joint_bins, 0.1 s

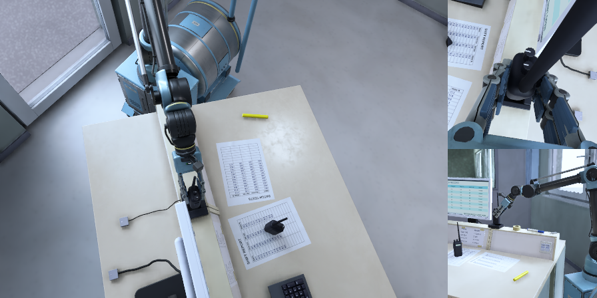R joints -49 10 106 0 48 0, 773 581 992, 43 50 -75, 75 -66 0, 39. Camera 1008 709 1983, -40 -12 -91, -53 84 12

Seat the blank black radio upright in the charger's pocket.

128 128 130 128 128 128 58
